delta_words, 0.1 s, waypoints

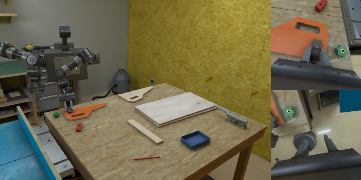R -683 690 1458, 0 100 0, -82 0 -57, 54. L -469 773 1480, 30 76 -57, -89 0 -46, 30. Base. Camera 808, 1 38 93, 100 -4 0

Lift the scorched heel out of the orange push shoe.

R ccw 1 L up 42 near 1 tipaway 0 close 30
